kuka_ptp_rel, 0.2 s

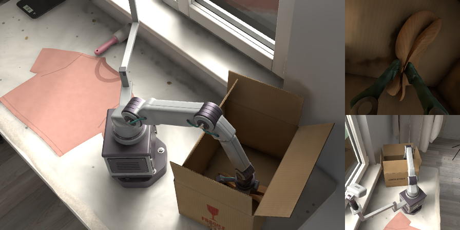R joints 28 58 98 21 27 -25, 395 -167 60, 4 16 -99, 36 92 16, 11. Camera 304 -1025 1685, -9 59 -80, 100 3 -8

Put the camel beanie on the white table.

PTP_REL {A1 -2.45, A2 -4.50, A3 1.77, A4 -6.65, A5 1.40, A6 9.47}
GRIP(6.0)
